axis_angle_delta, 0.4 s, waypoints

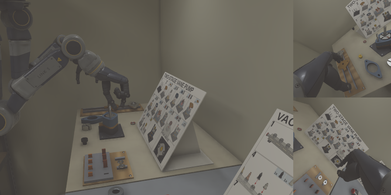R 456 -190 1069, 9 -7 -99, 97 25 7, 4, tips 15 33 124, 16 60 126, 6 43 75, -10 40 66, -22 39 59. L 349 343 1052, 1 0 -100, -100 0 -1, 81, tips 15 1 124, 24 -95 126, 7 -95 126, -10 -40 66, -22 -39 60. Base. Camera 383 -959 1308, 21 94 -27, 97 -22 -2

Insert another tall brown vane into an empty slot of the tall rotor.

right position: -2.0 -4.3 -0.3; rotation: 0.31 0.28 -0.91 15.1; gripper: 0.4; thumb: 0.0 0.0 0.0; index: 0.0 0.0 0.0; middle: 0.0 0.1 0.0; ring: 0.0 0.0 0.0; little: 0.0 0.0 -0.1
left position: 0.0 0.0 0.0; thumb: 0.0 0.1 0.0; middle: 0.0 0.0 0.0; ring: 0.0 0.0 0.0; little: 0.1 0.0 -0.1
base: 0.0 0.0 0.0
